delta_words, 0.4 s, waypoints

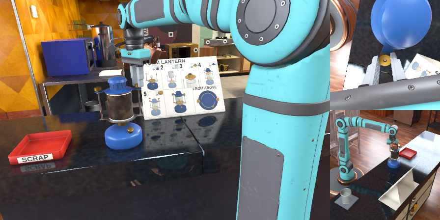R -106 190 770, 1 100 0, -71 0 71, 23. Camera 1224, -1 36 93, 100 3 0

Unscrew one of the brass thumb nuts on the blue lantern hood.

R up 1 tipnear 1 ccw 56 close 23
